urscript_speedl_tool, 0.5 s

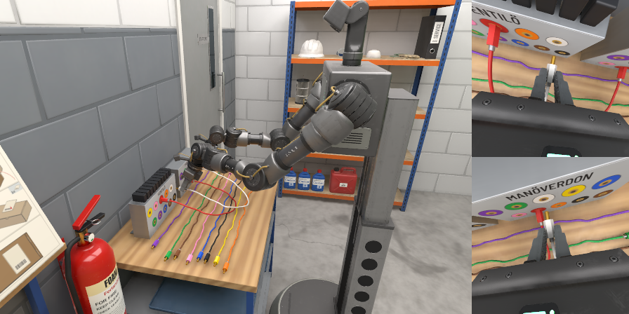R -189 649 1366, -45 88 11, 23 0 97, 15. L -237 649 1153, -45 89 10, 22 0 98, 15. Base. Camera 771, 0 40 92, 100 0 0

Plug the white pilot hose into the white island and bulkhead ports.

speedl(in_tool([0.000, -0.001, 0.003, 0.00, -0.01, -0.01]), a=5) # right
rq_move(255) # right
speedl(in_tool([0.000, 0.002, 0.003, 0.00, 0.00, 0.01]), a=5) # left
rq_move(255) # left
set_base([0.000, 0.000, 0.000])
